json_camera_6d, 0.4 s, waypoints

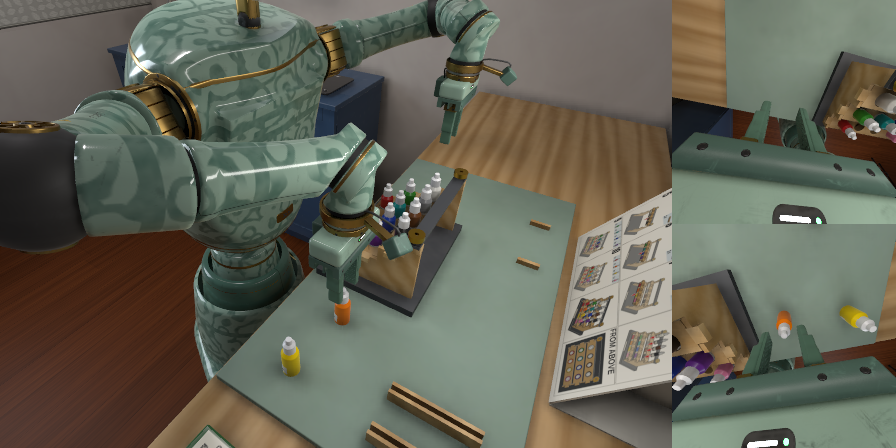R 12 92 576, -1 78 63, -53 53 -67, 36. L 245 -195 825, -2 78 62, -52 52 -67, 36. Base. Camera 1347, 2 -78 -63
{"right": {"position": [0.012, 0.092, 0.576], "rotation": [0.851, 0.338, -0.403, -0.526, 0.526, -0.668], "gripper": 0.036}, "left": {"position": [0.245, -0.195, 0.825], "rotation": [0.852, 0.341, -0.398, -0.523, 0.524, -0.672], "gripper": 0.036}, "base": [0.000, 0.000, 0.000]}

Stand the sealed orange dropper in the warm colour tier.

{"right": {"position": [0.011, 0.127, 0.604], "rotation": [0.850, 0.337, -0.404, -0.526, 0.528, -0.667], "gripper": 0.036}, "left": {"position": [0.245, -0.195, 0.825], "rotation": [0.852, 0.341, -0.398, -0.523, 0.525, -0.671], "gripper": 0.036}, "base": [0.000, 0.000, 0.000]}
